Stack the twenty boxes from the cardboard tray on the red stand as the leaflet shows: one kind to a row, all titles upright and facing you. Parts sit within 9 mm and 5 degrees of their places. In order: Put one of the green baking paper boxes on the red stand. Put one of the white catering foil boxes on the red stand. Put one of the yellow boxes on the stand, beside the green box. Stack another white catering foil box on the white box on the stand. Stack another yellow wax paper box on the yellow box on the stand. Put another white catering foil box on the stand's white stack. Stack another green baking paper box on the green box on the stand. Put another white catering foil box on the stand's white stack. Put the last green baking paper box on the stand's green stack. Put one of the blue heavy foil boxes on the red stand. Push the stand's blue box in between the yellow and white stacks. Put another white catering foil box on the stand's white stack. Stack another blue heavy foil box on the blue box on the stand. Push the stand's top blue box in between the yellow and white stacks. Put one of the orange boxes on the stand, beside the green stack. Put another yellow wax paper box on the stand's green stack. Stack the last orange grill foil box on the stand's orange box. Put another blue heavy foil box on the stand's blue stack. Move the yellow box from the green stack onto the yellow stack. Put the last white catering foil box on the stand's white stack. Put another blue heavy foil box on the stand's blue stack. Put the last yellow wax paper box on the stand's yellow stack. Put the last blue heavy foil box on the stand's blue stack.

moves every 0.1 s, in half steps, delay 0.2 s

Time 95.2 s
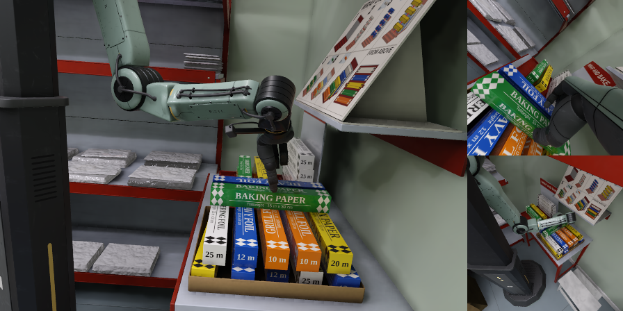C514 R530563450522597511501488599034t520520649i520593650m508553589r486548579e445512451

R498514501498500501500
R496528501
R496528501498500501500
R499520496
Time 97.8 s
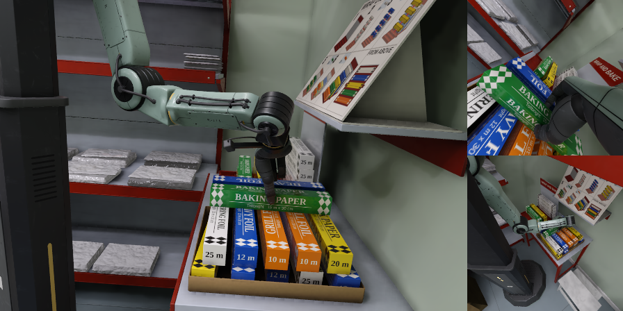C514 R529570448520597510501490599023t520527648i520587650m508552586r486548576e445512450

R500428517499514506500t501516497i501485497m500500496r500501497
R496430532498524511500m500500496r500501497
R492440547498534514500
R487458564496540515500m500500497r500501497
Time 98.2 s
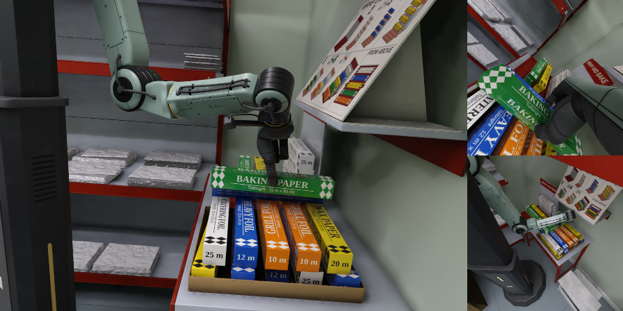C514 R529556451518598507510491599023t520527648i520587650m508552580r486549572e443513453

R484472573493542515500
R484484580490542514500m500501498r500501498
R486494586490542510500
R486502586488540504500m500501499r500501499
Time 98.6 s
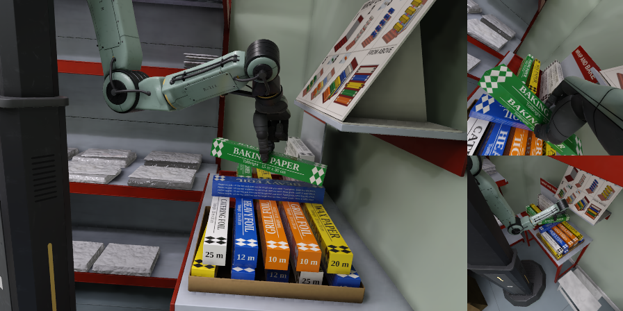C514 R526548463509600499536498593023t520527649i519587649m508552577r486550569e436515458

R488506583490538500500
R491508580490534497500
R491512577492532496500
R491514577493530493500
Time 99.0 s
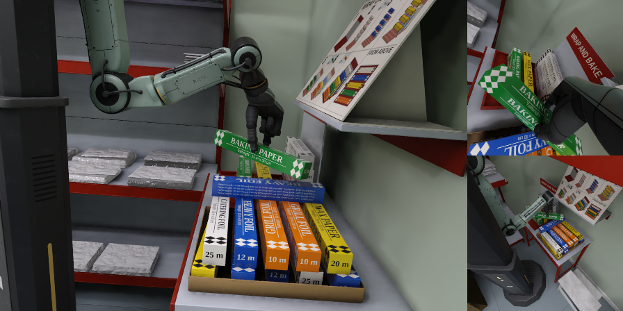C514 R523548481502599488563508577023t520528649i519587649m508554576r486551568e426517464

R491516577494530492500
R494516578495530489500
R494518578496530488500
R496518577499530488500
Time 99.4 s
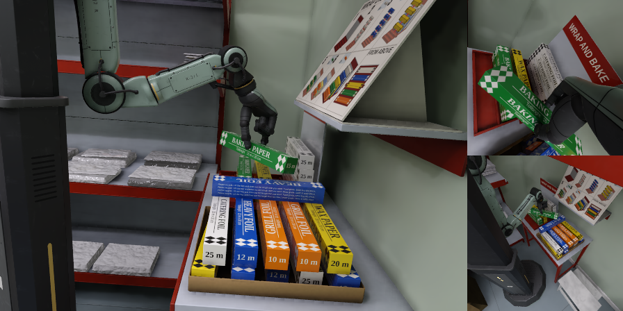C514 R521551500502598480582509557023t520528649i519587649m508554576r486551568e419517465

R497518576501530487500
R495520575501528487500
R495522575502530489500
R495522575503532488500
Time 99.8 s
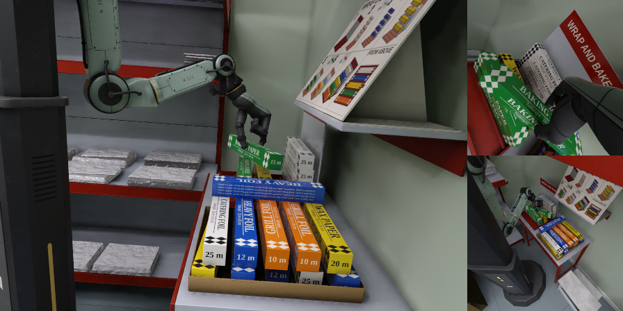C514 R520556517507597477593502536023t520528649i519587649m508554576r486551568e421517467

R494522573506532488500
R493520566507532490500
R489518550504530492500
R487514529502522496500
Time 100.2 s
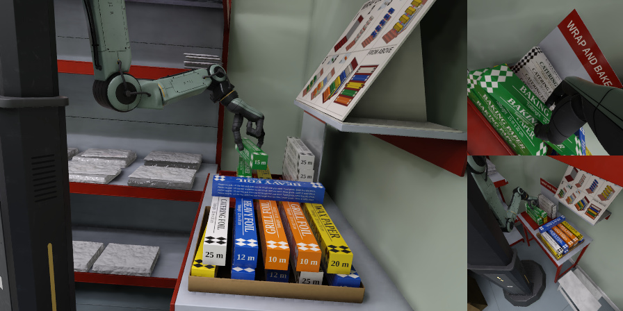C514 R519560531509597478599494515023t520528649i519587649m508554576r486551568e426516473

R494504512502510499500
R498498501
Rt500516496
hold
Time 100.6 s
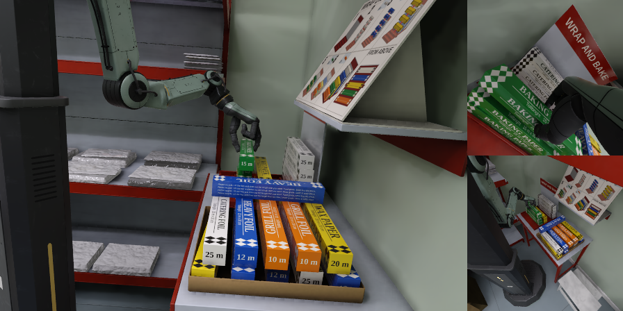C514 R517563539510597478599489499023t520528649i519587649m508554576r486551568e429515479

R500504500501500502500
R501520502501498504500
R501530502502498506500
R500528500
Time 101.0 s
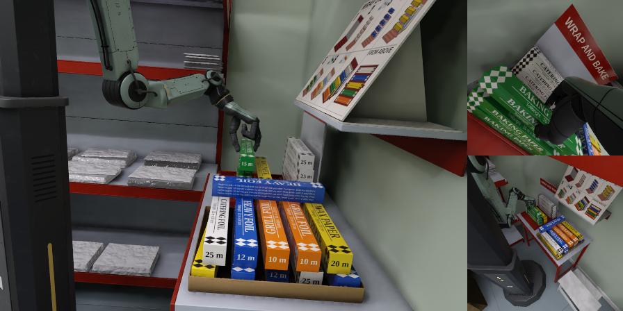C514 R517564539509597479600491499023t519528648i519587649m508554576r486551568e429515479

R500518500
R500508500
hold
hold
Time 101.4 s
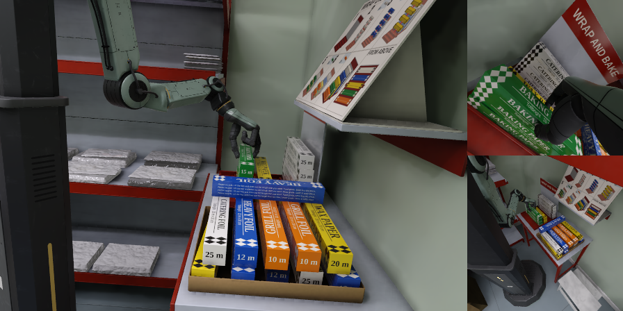C514 R517570539507598479600493499023t519528648i519587649m508554576r486551568e429515479

R500502500t500510498i501491498
R500504500t500502500i500498500
Rt500499500i500501500
hold
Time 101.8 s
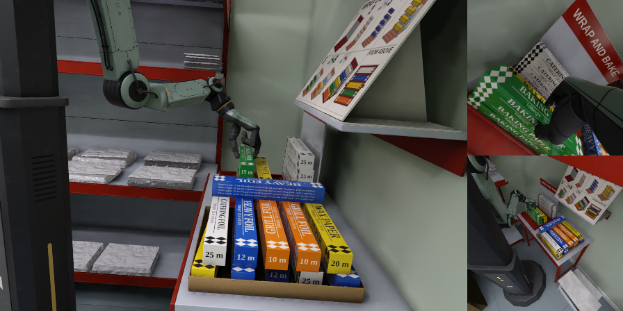C514 R517570539507598479600493499024t519527648i519587649m508554576r486551568e429515479

Rt500499500i500501500
R500498500i500501500
R500482500t500496500i500504500
R500466500t500493500i500505500m500499506r500498505
R502462499500502500500t500495500m500499507r500499506
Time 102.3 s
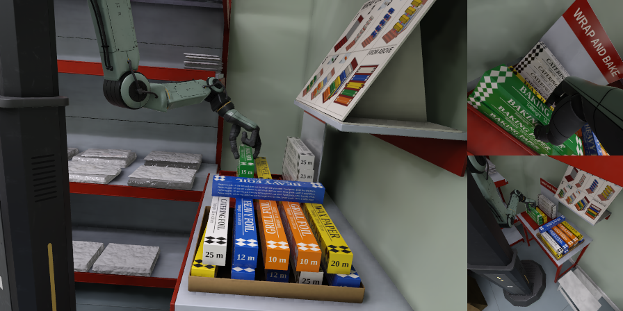C514 R517569539507598479600493499028t519524649i519590650m508554576r486551568e429515479

R500468493501508502500i500501500m500500507r500499506
R496478473507522500500i500499500m500500507r500499506
R490488448513538498500m500500506r500499506
R483492421515546497500m500500505
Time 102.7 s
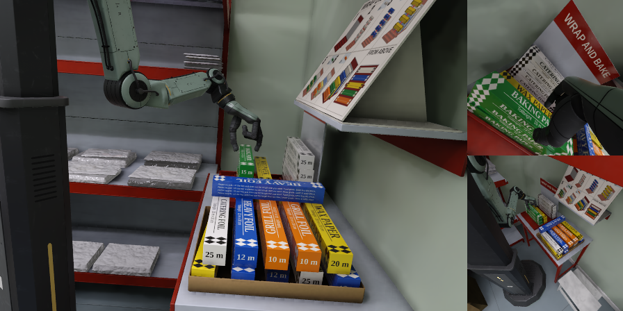C514 R517562537505598482599493491034t519520649i519593650m508553584r486549575e429515479

R477492403517550496500
R473494394518554494500
R475496393517554493500
R476498391516554491500
